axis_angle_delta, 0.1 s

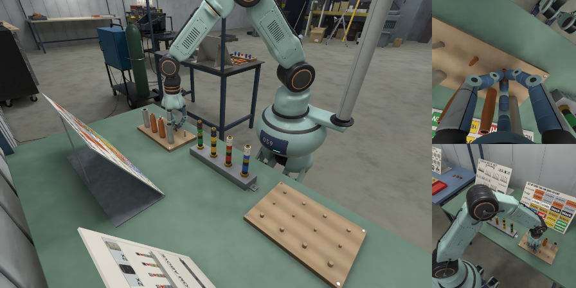R 381 -288 43, 0 0 -100, 6 100 0, 3, tips 0 -9 146, 9 5 146, -8 5 146. Base. Camera 833 404 496, -59 -58 -56, -71 70 2

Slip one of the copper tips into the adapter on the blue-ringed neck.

position: 0.0 0.2 3.4; rotation: 0.00 0.00 -1.00 0.5; gripper: 0.0; thumb: 0.0 0.8 -0.4; index: -1.0 -0.6 -0.6; middle: 1.1 -0.6 -0.6
base: 0.0 0.0 0.0
